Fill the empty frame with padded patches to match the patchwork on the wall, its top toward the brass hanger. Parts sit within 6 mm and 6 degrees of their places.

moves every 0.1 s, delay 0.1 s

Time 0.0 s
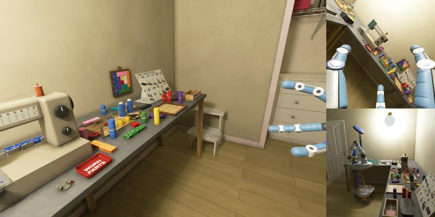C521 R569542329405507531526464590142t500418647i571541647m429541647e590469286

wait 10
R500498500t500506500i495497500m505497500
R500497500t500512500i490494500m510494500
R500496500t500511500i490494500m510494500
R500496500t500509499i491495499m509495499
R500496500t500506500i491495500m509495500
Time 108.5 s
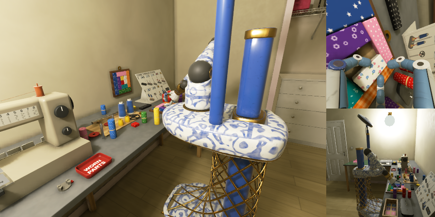C521 R508603560447571547515454587040t500469633i521512631m475514633e584495503

hold
R501500502
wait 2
Rt500502499m501498499
R501499502t500501500m500500501
R501498502t500499501i501501500m499501500
R501498501t500498503i502501500m498501500
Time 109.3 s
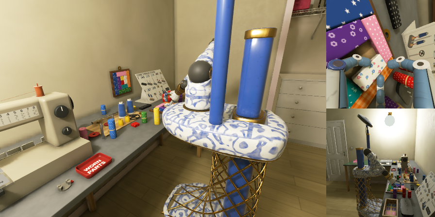C521 R508602562447570547515454587041t500468633i521512631m475513633e584495503

R501497501i503502500m497502500
R500496500t500496504i503502500m497502500
R500494500t500497503i503502500m497502501
R500492499i504502502m496502503
R504487496t500502498i505503504m497502503
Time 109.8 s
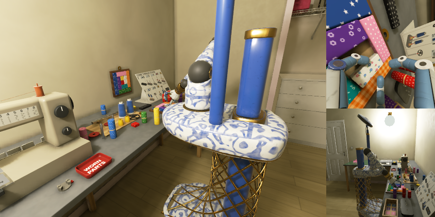C521 R509600562447570547515453587049t500463638i524514631m472516633e585494502

R508483492t500503497i505502504
R513481489
R515483487i502501501
R510489491
Rt500500501
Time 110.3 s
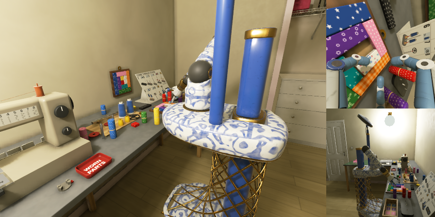C521 R514592557447570547516453587054t500466635i530517636m469517636e589486495

R500500500
hold
R498499500t500498502i501501502m499501502
R486497501499502500500
R473494501497505499500
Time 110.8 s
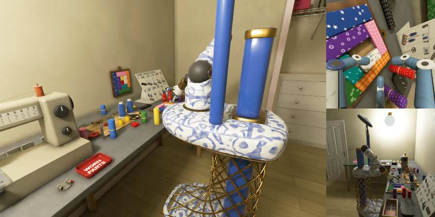C521 R514591557447570547515453587055t500465637i531518636m469518636e589485494

R459491501495507498500
R450489501494509497500
R446488502494510497500
R445487502494509497500
R445487502494509497500
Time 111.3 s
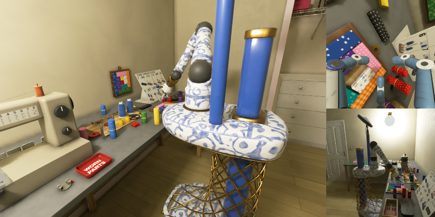C521 R493587557455576547526461588057t500464638i531518638m468518638e559473499

R445488501494510498500
R446488500495510498500
R447488501495509498500
R445487501494509498500
R444488501494509498500
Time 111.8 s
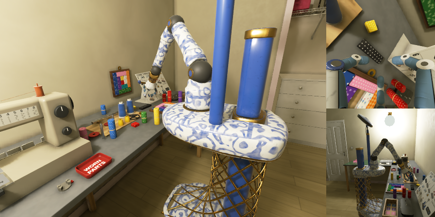C521 R465581559466583545540470587057t500464638i531518638m468518638e517467489

R446494500495509498500
R451504500496508498500
R464516501497506498500
R478525500499504498500
R490529500500502499500
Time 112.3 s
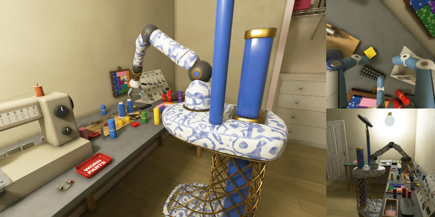C521 R439581559475588540552477582057t500464638i531518638m468518638e485480474

R497529500
R500527501500500501500
R501524500
R500515500
hold
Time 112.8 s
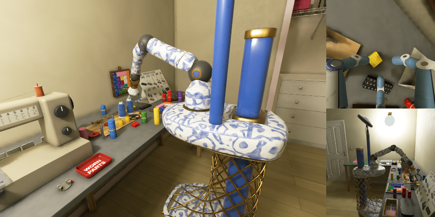C521 R436596560476588540553477582057t500464638i531518638m468518638e481490477

hold
hold
R497506504
R495512508
R494516510500499499500
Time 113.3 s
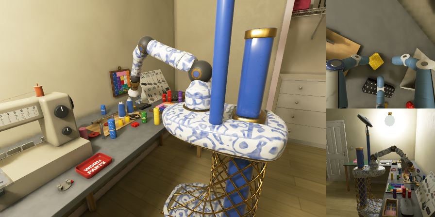C521 R435599561476588540553477582057t500464638i531518638m468518638e480492479

R495517508
R496515505
R498511503
R499506502
hold
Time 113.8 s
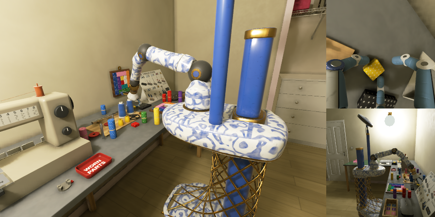C521 R433606564477589540552477582057t500464638i531518638m468518638e479501482

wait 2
Rt500505495i496497495m504497494
Rt500506495m504497495
Ri496497496m504498496
Ri497498499m503499499
Rt500500499
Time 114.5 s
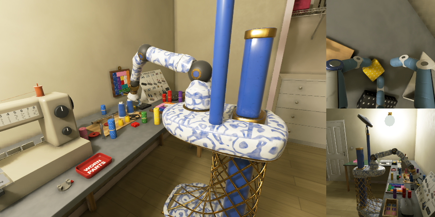C521 R433607564476588540552477582047t500469633i527516633m472516633e479501482

hold
Rt500501500
Ri495497498m505497498
R501493500t500500501i500500499m501499500e499496496
R501481500i497499499m503498499e500488493
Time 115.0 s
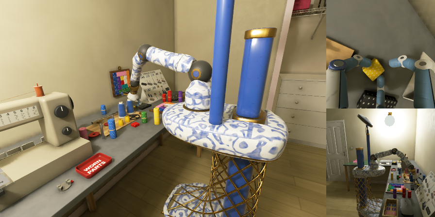C521 R433607564476588540552477582043t500470633i525514633m475515633e479501482

R502468499t500504498i495497498m505496497e503479491
R505460499500499500500t500507496i491495495m509494495e507472490
R515462498500497500500i493496496m507494495
R526470497500495500500t500506497i497498499m506493497
R536482496500493500500t500504498i501501502m502493498
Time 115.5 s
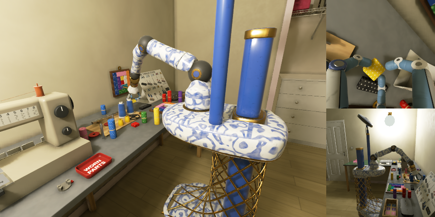C521 R436591563475588540551476583036t500470633i516509628m478516632e482489478

R542493495500492500500t500503498i504502503m500493499
R546501495499491500500t500502498i504502502m500494499
R550505494499490500500t500502499i504502502m500496500
R552507494500490500500t500501499i503502501
R553507493500489500500m501498499
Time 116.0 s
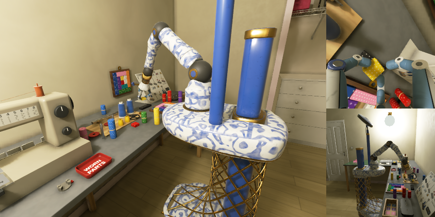C521 R459587560469588536537476590039t500469633i520511631m476514633e504473488

R553507493499489500500t500502499
R553506494499489500500m502497498
R552507493499490500500t500503499i499499499m503497498
R551510493499490500500i498499499m504496498
R543513495499492500500t500504499
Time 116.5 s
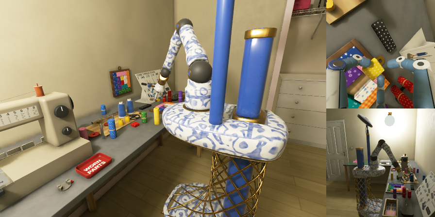C521 R486591556463588530519476595041t500469632i521512631m475514633e538470498

R528517497499495500500
R513515499499497500500
R505508500t500503499m503496498
hold
Rt500502499m502496499
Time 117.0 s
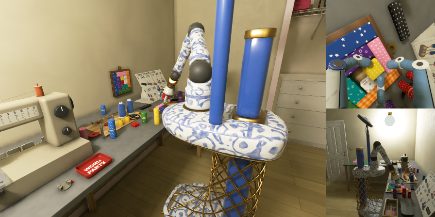C521 R500597554461588526510477597039t500469633i520511631m476515633e552475502

Ri501500501
R500501501500501500500
R502504502500503499500
R502507502500503499500i501501500m502497498
R501507501500502499500t500502499
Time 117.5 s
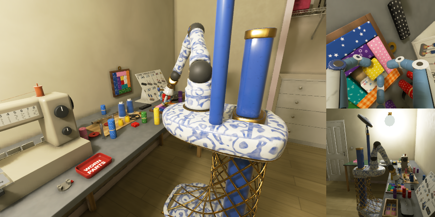C521 R500598555462588526512477596040t500469633i520511632m475514633e552475502

R501507500t500501499
R501507500499500501500t500502499
R500507501t500503498i498499499m503497498
R501506501498500501500t500504498m504496498
R499503501498500501500
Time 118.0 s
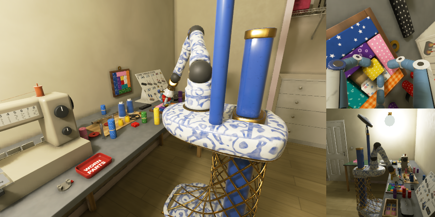C521 R500602555462589526514478597040t500469633i521512631m475514633e553478504

R497501502
R496500502t500503499m503496498
R497500501
Ri501500500m502496498
Rm502496499
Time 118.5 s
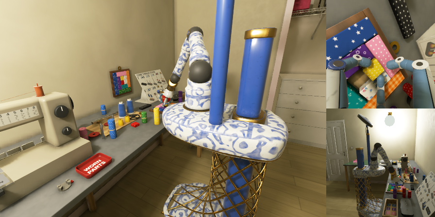C521 R499603556461589524514480597039t500469632i519511631m476515633e551479505

R499500500
hold
hold
Rm503496498
Rm502497498
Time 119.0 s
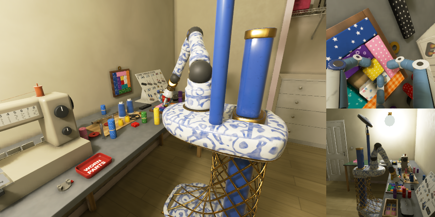C521 R499603556461589524514479597040t500469632i520511631m475514633e551479505

R500499500t500501500m501499500
Rt500500501m499500500
R500498500t500499501i501501500m499501500
R500498500t500498503i502501500m498501500
R500497500t500495505i508505503m495503503
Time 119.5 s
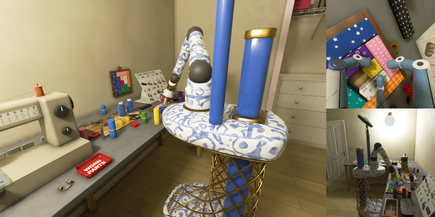C521 R499603556461589524514479597041t500468633i521512631m474515633e551479505

R500496500t500498502i508505505
R500494500i507504505
R500492500
R504487497i502501501
R510482494
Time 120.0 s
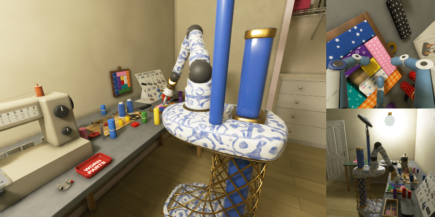C521 R499600556461589524514480597052t500466636i529517636m470517636e551477504

R515480491t500499500
R517482489
R512490493
R505497498
R500500500
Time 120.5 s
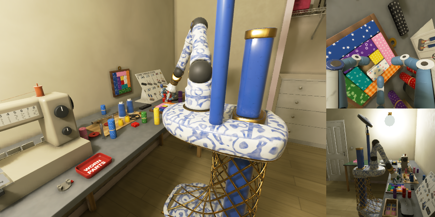C521 R506592552461589525514479597054t500465636i530517636m470517636e555469497

hold
R499499498500499500500t500499501i502501502m499501502
R493497489500494499500
R485495477499487499500
R476492466499480498500
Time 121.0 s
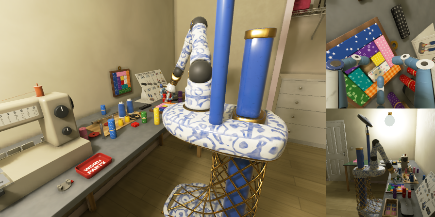C521 R504591549460589522508479598056t500464637i532518638m469518638e555468496

R472491458499476497500
R470490455500474497500
R469490455500473497500
R469489455499473497500
R469490454499474497500
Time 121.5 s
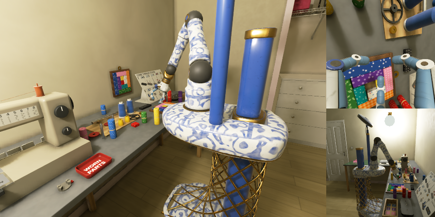C521 R488586525459591503463480591057t500464637i532518638m469518638e546462490

R469490454500474497500
R470490454501474497500
R469489455501474498500
R469490455500474498500
R470490455501474498500
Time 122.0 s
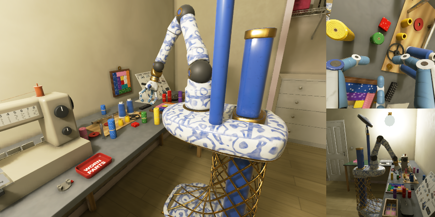C521 R471580500467593486424482562057t500464637i532518638m469518638e534457483

R470493456501474498500
R472506460501477498500
R476521466501480498500
R485532478501487499500
R493537490
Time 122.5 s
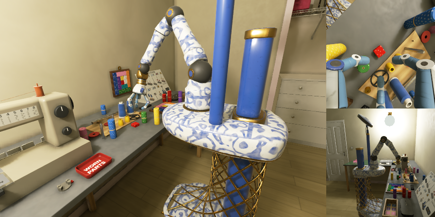C521 R457584479479595477404485524057t500464637i532518638m469518638e519459480

R499534498500499501500
R500527500
R501515500
R501505500
hold
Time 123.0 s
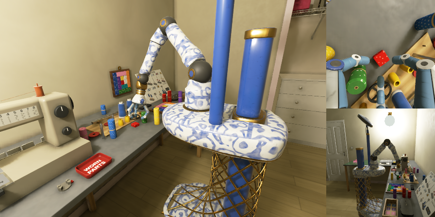C521 R456598478479595477404484522057t500464637i532518638m469518638e511468487

hold
R494504494500499500500
R490510489500498499500
R488514488
R490516489501499500500
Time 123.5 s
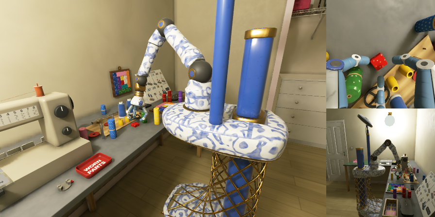C521 R454601475480595476403485521057t500464637i532518638m469518638e508470487

R494515492
R496512496
R499507499
hold
hold
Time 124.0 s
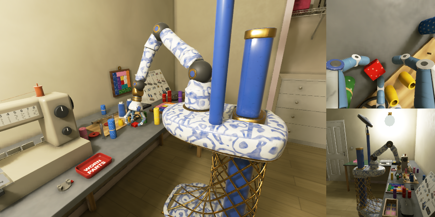C521 R451607472480595477403485520057t500464637i532518638m469518638e501475487

hold
Rt500501499i497499497m502499497
Rt500506496i495498495m504498495
Ri496498495m504498495
Rt500503497i496498497m504498497
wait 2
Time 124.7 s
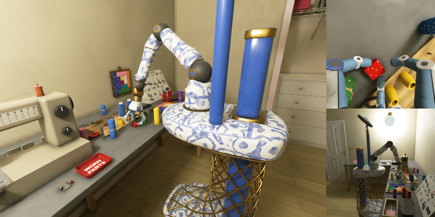C521 R451607472480595477403485520046t500470633i527516633m473516633e501475487

Rt500501500i499499500m501499500
Ri495497498m505497498
Rt500499500i500499500m500499500
Rt500501500i497498499m503498499
Rt500505498i494496497m507495497
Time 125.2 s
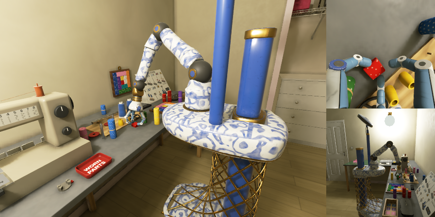C521 R451607472480595477403485520042t500469633i523514632m476515632e501475487

Rt500509496i489494494m511493494
R500498500t500508497i492496496m509493495
R500489500t500507496i496498499m506492496
R500477500t500505497i502501502m502492498
R500467500t500504498i505502503m500492499
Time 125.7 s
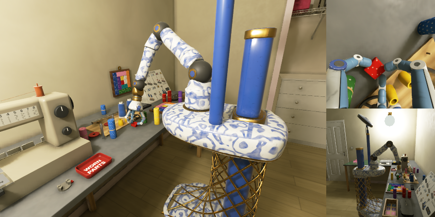C521 R451605472480595477403485520034t500470633i515509627m479517632e502474486

R501461500t500503499i505503503m499493500
R502455503499501500500t500502499i505503502m499495499
R505453508499504500500
R514462520499511500500t500501499i503502501m501497498
R523475532500517500500t500502499i501501500m503497498
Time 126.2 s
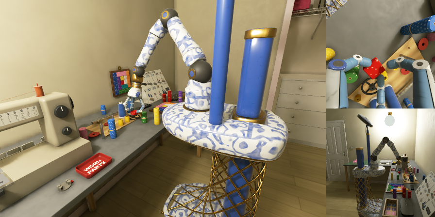C521 R452584474479595477404485523040t500469633i521512631m475515633e514459477

R529492540500521500500t500504498i498499499m504496497
R531504543499523500500t500505498i497498499m505495497
R530510543499523500500i496498499m506495497
R530511542500523499500i498499499m505494497
R531510541501523499500
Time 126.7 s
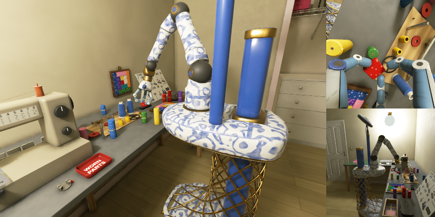C521 R467580494472595486419485557038t500469633i519511630m476515633e527455478

R531510543501523500500t500503499i501501501m503494498
R531510544500524500500t500502499i503501501m502495498
R531510544500524500500m501496499
R531510543501523499500i503501501
R532511543501523499500i501501501
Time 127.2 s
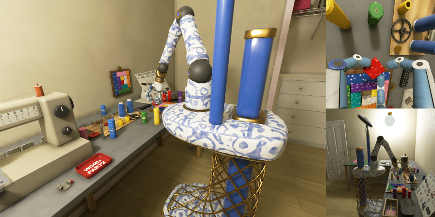C521 R483585518469595498451485586039t500469633i520512631m476514633e534458485

R531511544501524500500t500504499i499500500m503496498
R531510544501524500500
R530511543500523500500
R527514539500522500500
R520517528501516499500t500503498m503495498
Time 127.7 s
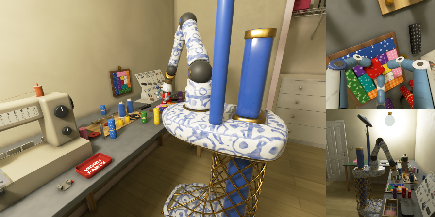C521 R501591541471595512492485599040t500469633i520512631m476515633e539464493

R512518516501509499500
R505512507m502496498
Rt500503499i501500500
hold
hold
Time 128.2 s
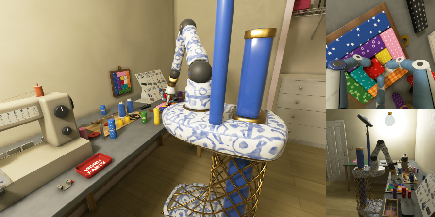C521 R507598550474595516508485599040t500469633i520512631m475514633e539470498

hold
Ri499500500m504495498
R501502499502501500500t500504498i498499499
R503505500506501499500
R504506500506501499500
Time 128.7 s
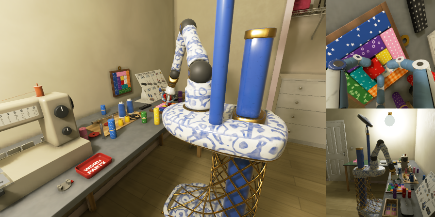C521 R507599550474595519509483598039t500469633i520511631m476514633e540470498

R502506499t500503499i500500501m503495498
R501506500500500501500i501501501
R500507501498500502500m502496498
R500507501497500503500t500502499i502501501
R501506501497500503500m502497499
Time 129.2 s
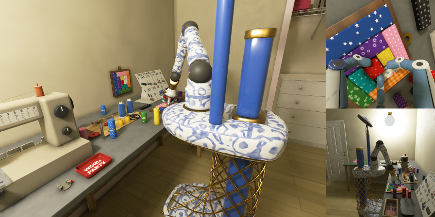C521 R508602550473594521509481598040t500469633i520512631m475514633e543472500

R501504500497500502500
Rt500503499
Ri500500499m503497498
hold
hold
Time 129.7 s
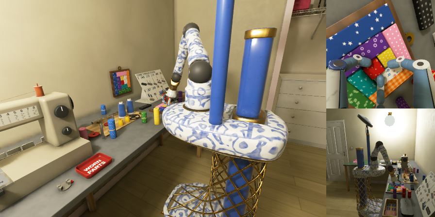C521 R508604550471594518510484598040t500469633i521512631m475514633e545475502

R500499500t500501499m501498499
Rt500500499i500500501m499500500
R500498500t500499501i501501501
R500498500t500498503i502501501m498501500
R500497500t500497504i504502500m496502501
